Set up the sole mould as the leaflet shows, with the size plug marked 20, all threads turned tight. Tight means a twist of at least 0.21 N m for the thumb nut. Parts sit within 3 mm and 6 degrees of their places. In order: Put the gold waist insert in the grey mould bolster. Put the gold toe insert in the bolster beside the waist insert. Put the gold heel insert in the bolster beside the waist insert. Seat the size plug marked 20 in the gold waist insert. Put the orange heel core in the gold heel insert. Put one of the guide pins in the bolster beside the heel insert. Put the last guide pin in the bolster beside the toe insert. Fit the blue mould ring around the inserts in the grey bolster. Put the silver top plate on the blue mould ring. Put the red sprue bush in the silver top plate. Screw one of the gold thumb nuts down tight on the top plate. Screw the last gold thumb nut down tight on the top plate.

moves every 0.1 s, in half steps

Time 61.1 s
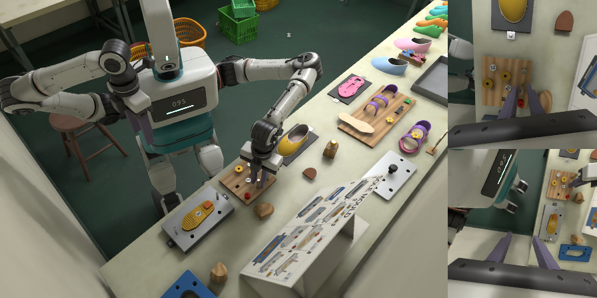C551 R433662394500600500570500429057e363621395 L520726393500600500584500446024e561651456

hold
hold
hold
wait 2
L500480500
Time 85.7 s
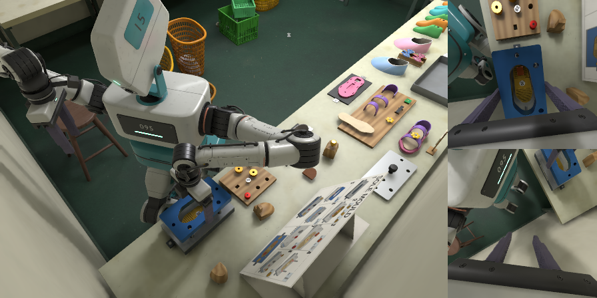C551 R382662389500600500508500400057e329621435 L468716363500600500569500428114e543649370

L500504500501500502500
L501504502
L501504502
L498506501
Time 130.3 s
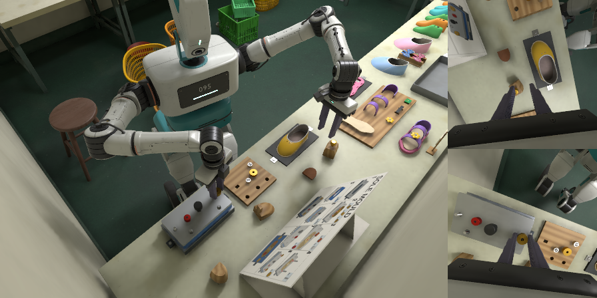C551 R484717379500600500555500583029e409652382 L583705434501600500443500582040e582640509

R500500500500548500500
R500500500500596500500
R500500500500614500500e499478508
R500500500500616500500
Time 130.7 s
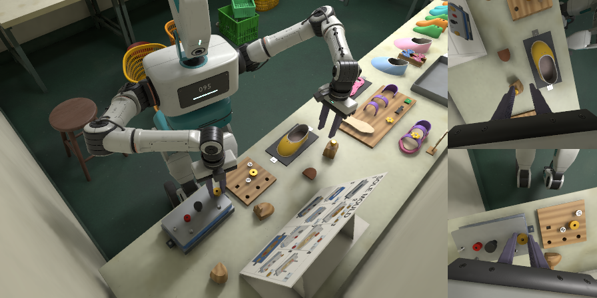C551 R484717379500600500592500540029e409650383 L583705434501600500443500582040e582639509

R500500500500616500500
R500500500500614500500
R500500500500614500500e501478509
R500500500500616500500
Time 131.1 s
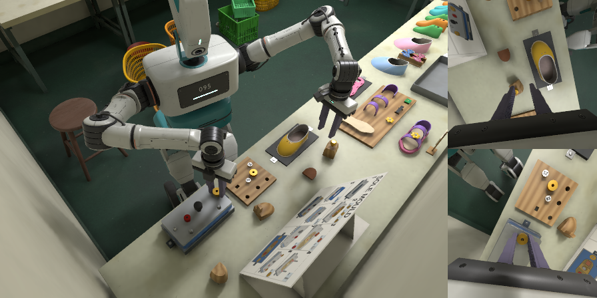C551 R484717379500600500590500456029e409646385 L583705434501600500443500582040e582639509

R500500500500616500500
R500500500500616500500e501476513
R500500500500616500500
R500500500500616500500
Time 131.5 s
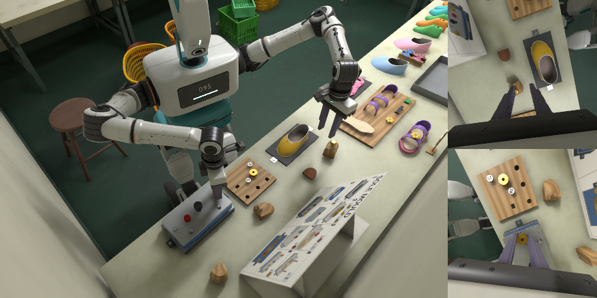C551 R484718379500600500513500401029e410641387 L583705434501600500443500582040e582640509

R500500500500614500500e505474515
R499500502500614500500
R499500502500616500500
R499500502500616500500e510472519
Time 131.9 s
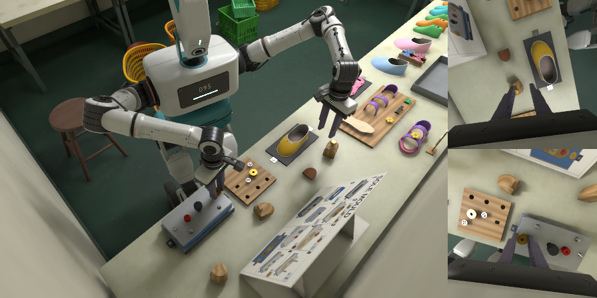C551 R484718379500600500432500426029e411636390 L583705434501600500443500582040e582640509

R499500502500616500500
R499500502500614500500e506486511
R499500502500614500500
R499500502500616500500e502498501
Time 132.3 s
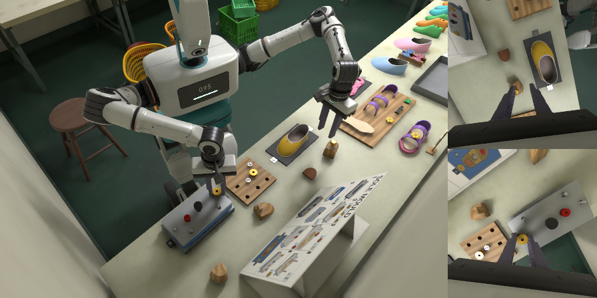C551 R484718379500600499400500504029e413631394 L583705434501600500443500582040e582640509

R499500502500616500500e500504496
R499500502500616500500e501502498
R499500502500616500500e501504498
R499500502500608500510
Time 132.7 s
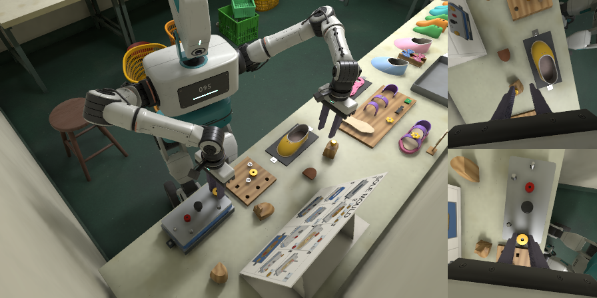C551 R484718379500600499439500579029e413632393 L583706434501600500443500582040e582640509

R499500502500568500508
R499500502500518500500
R500500500503456499500
R500500500500408500500
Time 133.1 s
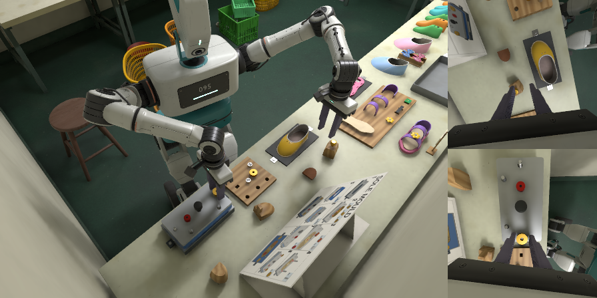C551 R484718379500600500443500583037e413632393 L583705434501600500443500582040e582640509

R501500498500388500500
R502500501500386500500
R500500500500386500500
R498502499500384500500e492522486
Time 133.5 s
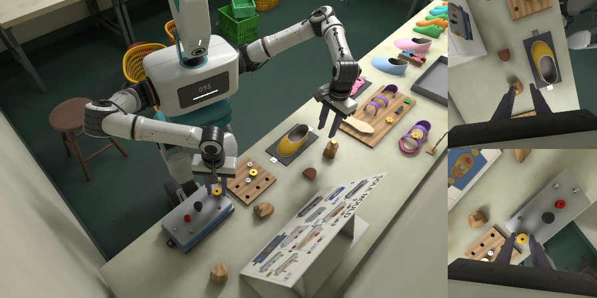C551 R484718379500600500401500512037e411638389 L583705434501600500443500582040e582640509

R500500500500386500500
R502500501500386500500
R500500500500386500500
R501500498501386498500
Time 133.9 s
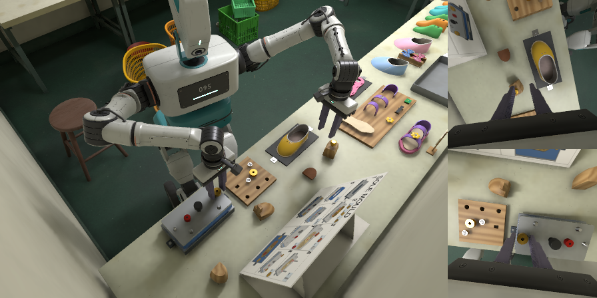C551 R484718379500600500434500424037e410643386 L583705434501600500443500582040e582640509

R500500500500386500500e495518492
R500502500500386500500
R500500500500384500500
R500500500500384500500e498516493
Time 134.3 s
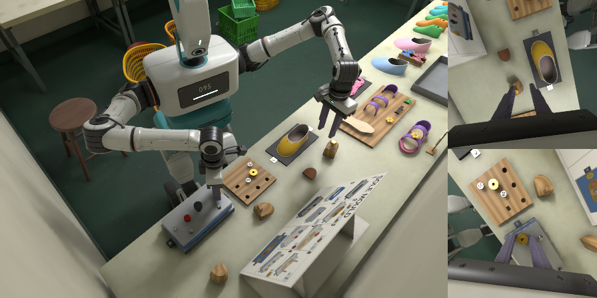C551 R484718379500600500516500401037e409648384 L583705434501600500443500582040e582640509

R500500500500386500500
R500500500500386500500
R500500500500386500500
R500500500500386500500e502514494
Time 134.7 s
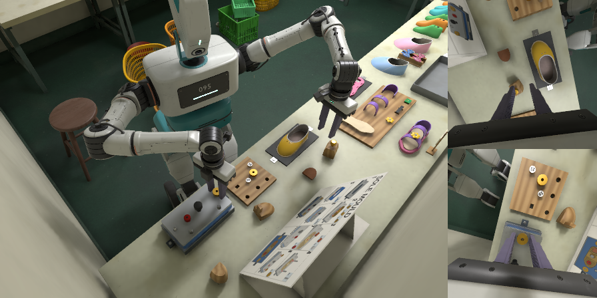C551 R484718379501600500585499448037e408652382 L583705434501600500443500582040e582640509

R500500500499386502500
R500500500499386502500
R500502500500384500500
R500500500500384500500e501512496
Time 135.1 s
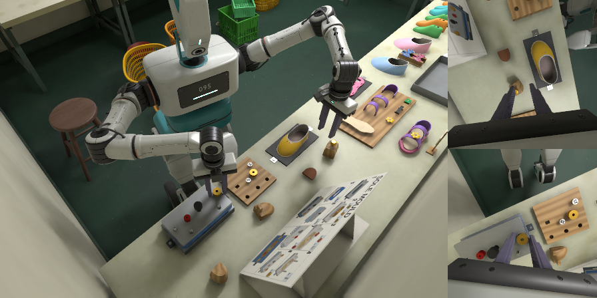C551 R484718379500600500595500531037e409656381 L583705434501600500443500582040e582639509

R500500500500386500500
R500500500500394500463
R498502499500428500500
R500500500500468500500
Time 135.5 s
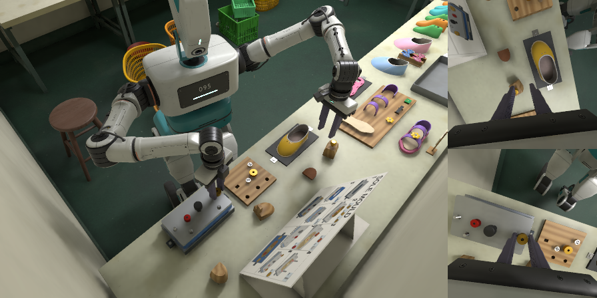C551 R484718379500600500557500582028e409658380 L583705434501600500443500582040e582639509

R500500500499490502500
hold
hold
R500500500
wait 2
R500500500500548500500e499488504
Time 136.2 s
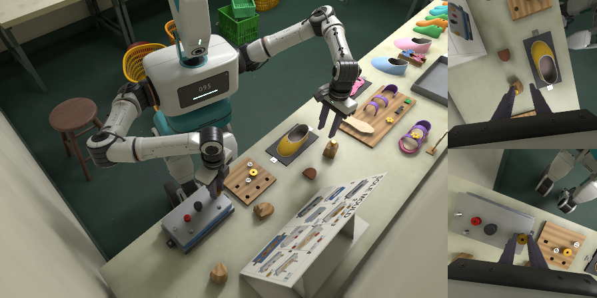C551 R484718379500600500555500583027e409658380 L583705434501600500443500582040e582639509

R500500500500598500500
R500500500500614500500
R500500500500616500500
R500500500500616500500e500480506
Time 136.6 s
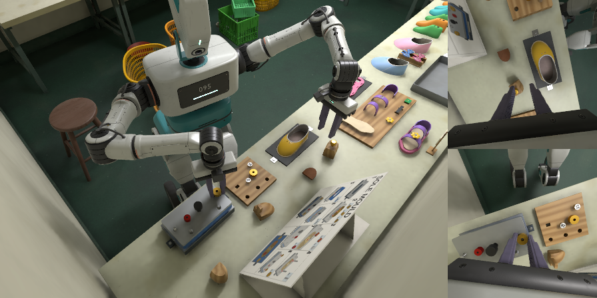C551 R484718379500600500598500519027e409656381 L583705434501600500443500582040e582640509

R500500500500616500500
R500500500500616500500
R500500500500616500500
R500500500500614500500e500480506
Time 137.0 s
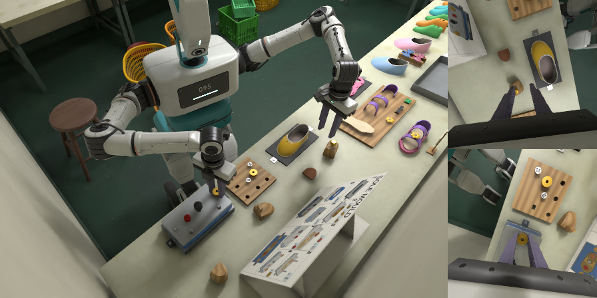C551 R484718379500600500578500437027e409652382 L583705434501600500443500582040e582640509

R500500500500614500500
R500500500500616500500
R500500500500616500500e501480509
R500500500500616500500
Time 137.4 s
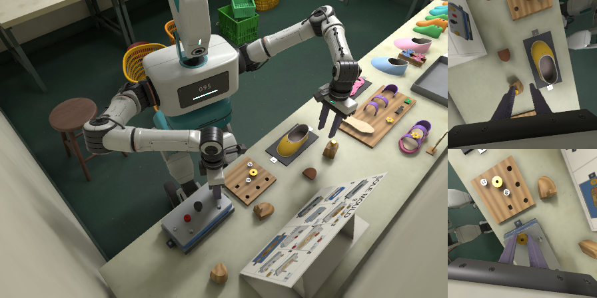C551 R484718379500600500502500400027e409648384 L583706434501600500443500582040e582639509

R499500502500616500500
R499500502500616500500e500478511
R499500502500616500500
R499500502500616500500
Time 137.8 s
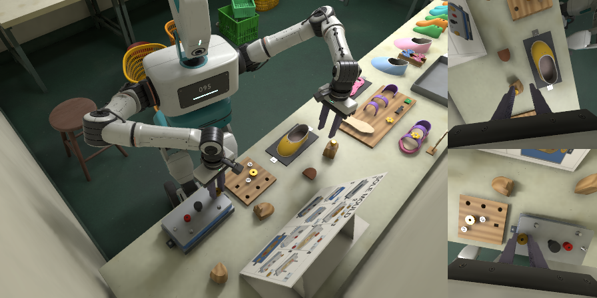C551 R484718379500600500424500435027e410643386 L583705434501600500443500582040e582640509

R499500502500614500500e504474512
R499500502500614500500
R499500502500616500500
R499500502500616500500
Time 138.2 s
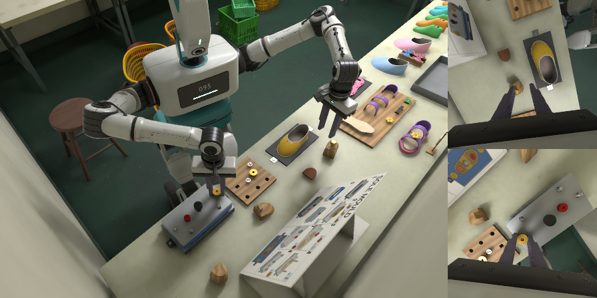C551 R484718379500600500401500516027e411638389 L583705434501600500443500582040e582639509

R499500502500616500500e509470521
R499500502500616500500
R499500502500606500510
R499500502500568500500
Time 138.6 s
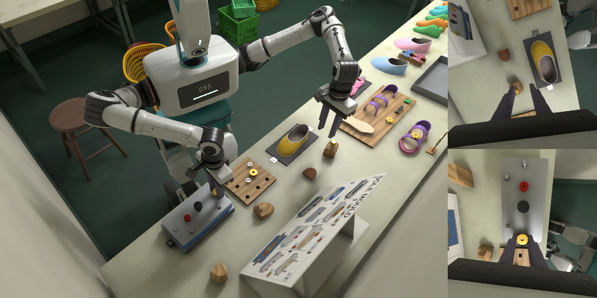C551 R484718379500600500447500585027e412632393 L583705434501600500443500582040e582640509

R500500500500518500500
R500500500500456500500
R500500500500408500500
R500500500500388500500
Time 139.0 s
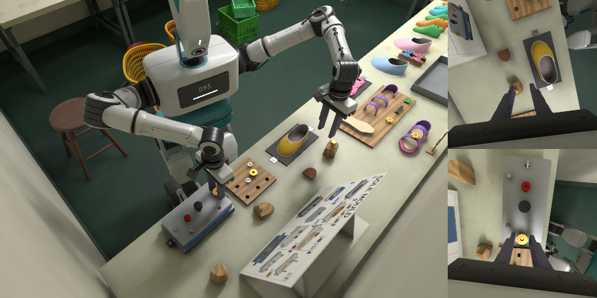C551 R484718379500600500428500569037e412634391 L583705434501600500443500582040e582640509

R500500500500386500500
R500500500500386500500e494520487
R500500500500386500500
R500500500500386500500
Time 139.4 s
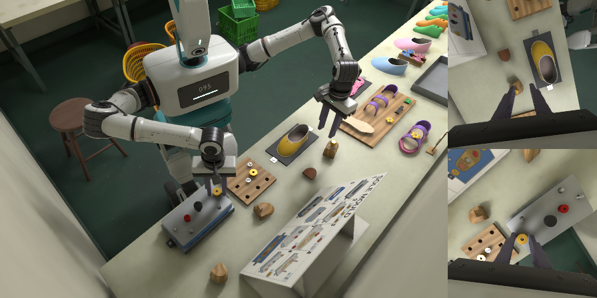C551 R484718379500600500400500490037e410639388 L583705434501600500443501582040e582639509

R500500500500386500500
R500500500500386500500
R500500500500386500500e495518492
R500500500500384500500
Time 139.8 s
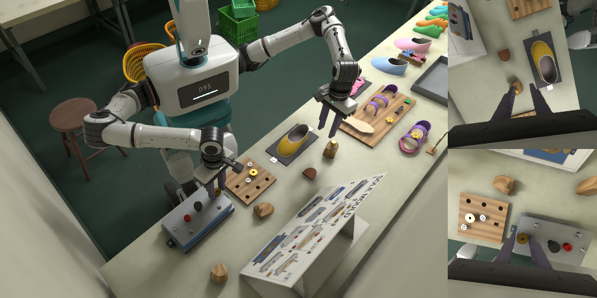C551 R484718379500600500443500418037e409645385 L583705434501600500443500582040e582640509

R500500500500384500500
R500502500500386500500
R500500500502386501500e498516493
R500500500502386501500
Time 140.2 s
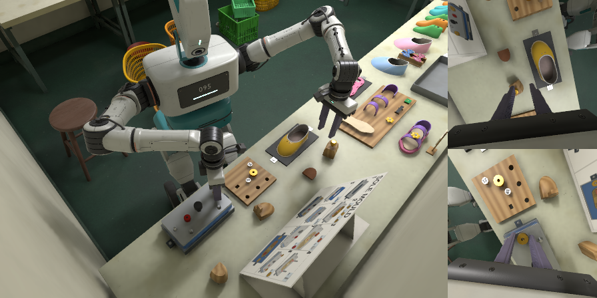C551 R484718379500600500515500401037e409649383 L583705434501600500443500582040e582639509

R502500501500386500500
R500500500500386500500
R500500500500386500500e500514496
R500500500500386500500
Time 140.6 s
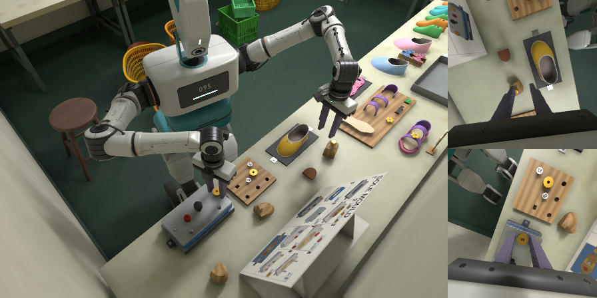C551 R484718379500600500585500447037e409653382 L583705434501600500443500582040e582639509

R500500500500384500500
R500500500500384500500e501512496
R500502500500386500500
R500500500500386500500
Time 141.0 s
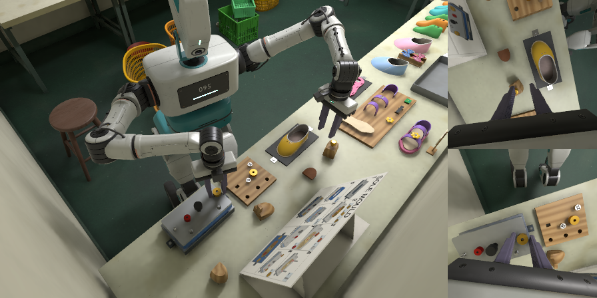C551 R484718379500600500591500541037e409656381 L583705434501600500443500582040e582640509

R500500500500392500463
R500500500500428500500
R500500500499468502500
hold
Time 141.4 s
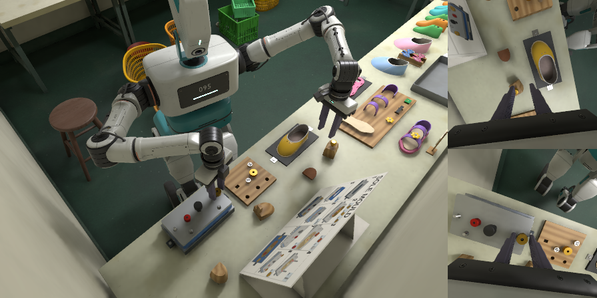C551 R484718379500600500557500582037e409659380 L583705434501600500443500582040e582640509

R500500500500498500500
hold
hold
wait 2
R500500500500548500500e497488503
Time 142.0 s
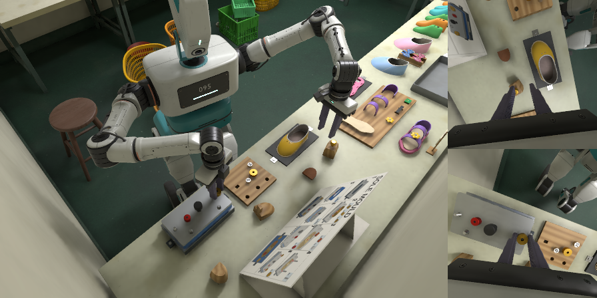C551 R484718379500600500555500583029e409659380 L583705434501600500443500582040e582640509

R500500500500598500500
R500500500500614500500
R500500500500614500500e498482506
R500500500500616500500
